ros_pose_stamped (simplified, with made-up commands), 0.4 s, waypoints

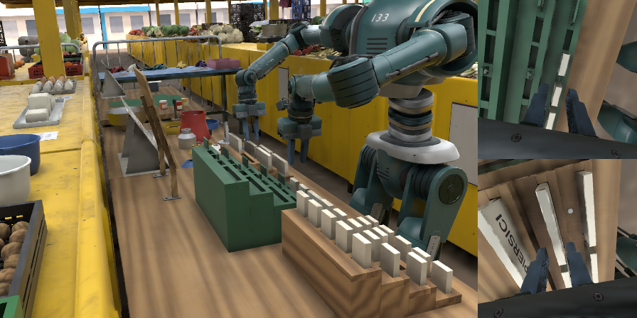R 309 -422 117, -1 17 -98, -100 0 1, 25. L 313 -25 142, 0 -17 -99, -100 0 0, 25. Base. Camera 822 1102 516, -28 -92 -29, -95 30 -5
right_pose: {position: {x: 0.3091, y: -0.4217, z: 0.1174}, orientation: {x: -0.704, y: 0.705, z: 0.064, w: 0.060}}
right_gripper: {position: 0.0250}
left_pose: {position: {x: 0.3127, y: -0.0247, z: 0.1424}, orientation: {x: 0.704, y: -0.705, z: 0.062, w: 0.059}}
left_gripper: {position: 0.0250}
base: {forward: 0.0000, left: 0.0000, turn_left: 0.000}

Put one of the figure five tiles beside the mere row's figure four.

right_pose: {position: {x: 0.3091, y: -0.4216, z: 0.1175}, orientation: {x: -0.704, y: 0.705, z: 0.064, w: 0.059}}
left_pose: {position: {x: 0.3370, y: 0.1233, z: 0.1576}, orientation: {x: 0.705, y: -0.704, z: 0.060, w: 0.059}}
